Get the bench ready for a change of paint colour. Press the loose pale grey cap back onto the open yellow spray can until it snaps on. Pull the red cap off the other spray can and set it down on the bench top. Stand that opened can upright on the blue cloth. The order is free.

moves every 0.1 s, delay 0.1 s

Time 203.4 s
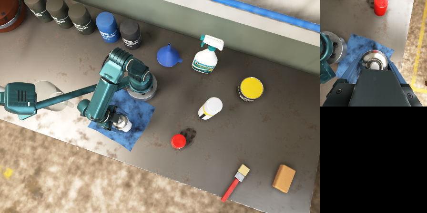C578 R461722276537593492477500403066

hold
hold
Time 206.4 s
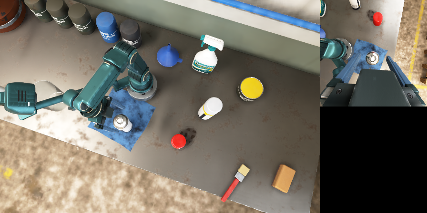C578 R461693276536593491477500403080

hold
hold
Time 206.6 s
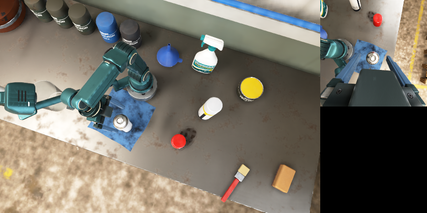C578 R461692276536593491477500403080

hold
hold
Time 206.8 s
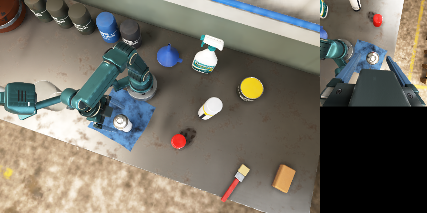C578 R461692276536593491477500403080

hold
hold
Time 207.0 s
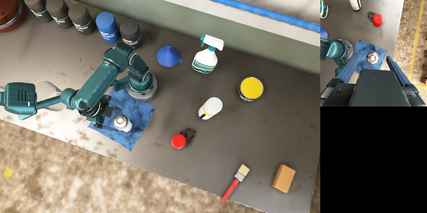C578 R461692276536593491477500403080

hold
hold
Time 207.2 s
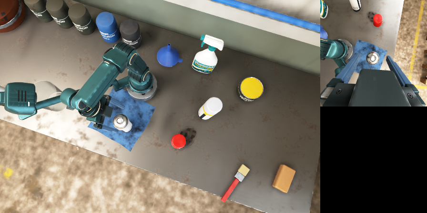C578 R461692276536593491477500403080

hold
hold
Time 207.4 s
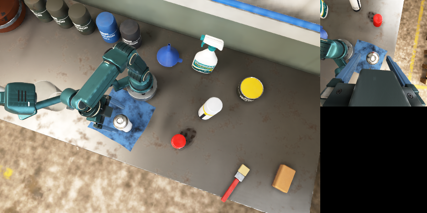C578 R461692276536593491477500403080

done
